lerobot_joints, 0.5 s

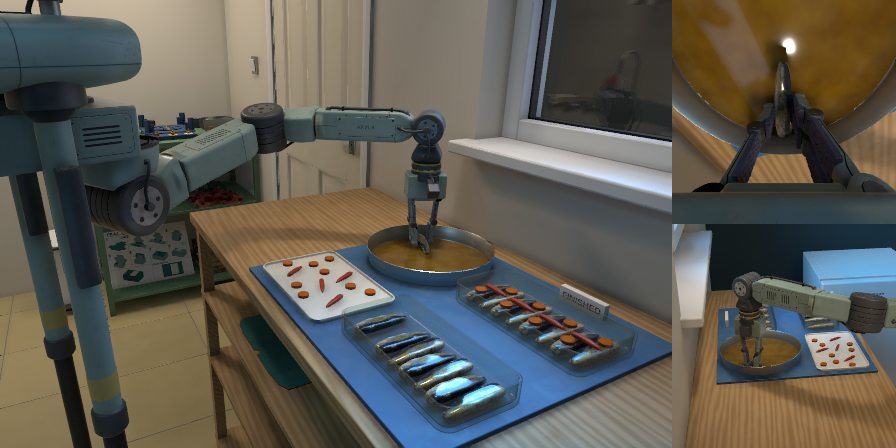R joints -17 104 93 74 -104 -91 -108, 796 -214 37, 0 0 -100, -78 63 0, 23. Torso joints 618. Base. Camera -75 -880 451, 63 70 -34, 74 -67 0
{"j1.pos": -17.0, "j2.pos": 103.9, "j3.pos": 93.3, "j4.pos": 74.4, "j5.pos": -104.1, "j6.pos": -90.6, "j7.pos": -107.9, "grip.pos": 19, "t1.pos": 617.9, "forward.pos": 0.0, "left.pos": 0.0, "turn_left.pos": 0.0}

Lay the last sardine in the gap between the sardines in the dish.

{"j1.pos": -16.6, "j2.pos": 107.5, "j3.pos": 90.7, "j4.pos": 74.5, "j5.pos": -107.0, "j6.pos": -94.0, "j7.pos": -106.3, "grip.pos": 18, "t1.pos": 617.5, "forward.pos": -0.2, "left.pos": 0.1, "turn_left.pos": 0.0}
